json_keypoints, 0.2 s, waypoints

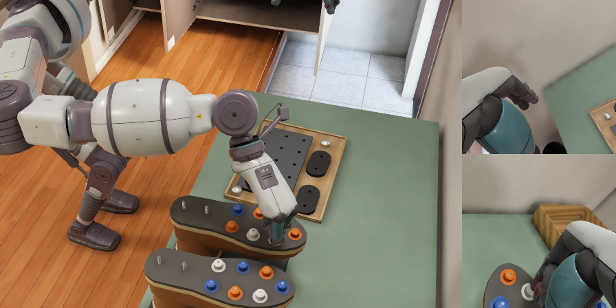R 821 -648 195, 2 0 -100, 65 -76 2, 0, tips 30 55 100, 26 61 154, 8 54 93. L 758 -23 347, 0 0 -100, -100 0 0, 119, tips 22 14 152, 30 -130 154, 6 -130 154. Base. Camera 922 -1331 1052, -19 70 -69, 97 26 0
{"right": {"points": [818.4, -648.2, 314.8, 814.8, -640.9, 194.7, 827.7, -656.1, 195.0], "thumb": [29.9, 54.9, 99.6], "index": [25.6, 61.1, 154.1], "middle": [8.4, 54.5, 93.0]}, "left": {"points": [758.0, -22.7, 467.2, 688.6, -22.9, 347.2, 827.6, -22.8, 347.3], "thumb": [21.5, 13.6, 151.9], "index": [29.9, -129.7, 153.6], "middle": [5.8, -130.2, 154.5]}, "base": [0.0, 0.0, 0.000]}

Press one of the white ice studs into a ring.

{"right": {"points": [820.3, -648.7, 318.9, 814.4, -640.8, 198.9, 827.4, -656.0, 198.9], "thumb": [30.4, 54.8, 100.1], "index": [25.6, 58.1, 153.1], "middle": [8.3, 54.5, 93.6]}, "left": {"points": [760.3, -24.3, 466.0, 690.6, -24.2, 346.1, 829.6, -24.2, 345.8]}, "base": [0.1, -0.1, 0.000]}
